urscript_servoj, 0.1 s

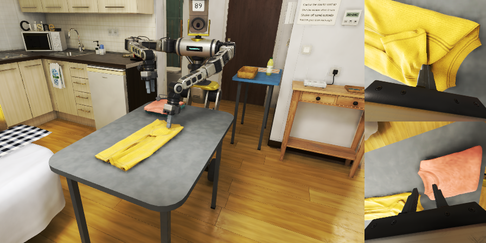R joints 95 37 -99 95 -86 78 -30, 479 -137 154, 4 8 -100, -100 5 -4, 36. L joints 79 1 -105 33 -87 58 -58, 636 65 25, 24 -8 -97, -97 2 -25, 0. Torso joints 400. Base. Camera 1617 560 545, -84 -36 -41, -40 92 2
servoj([1.6630, 0.6390, -1.7344, 1.6534, -1.4989, 1.3682, -0.5215]) # right
rq_move(172) # right
servoj([1.3792, 0.0239, -1.8383, 0.5747, -1.5212, 1.0133, -1.0091]) # left
rq_move(255) # left
set_torso([0.400])
set_base([0.000, 0.000, 0.0000])

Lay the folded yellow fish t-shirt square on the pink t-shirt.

servoj([1.6530, 0.6220, -1.7370, 1.6280, -1.5117, 1.3560, -0.5197]) # right
servoj([1.3711, 0.0228, -1.8368, 0.5599, -1.5200, 1.0083, -1.0216]) # left
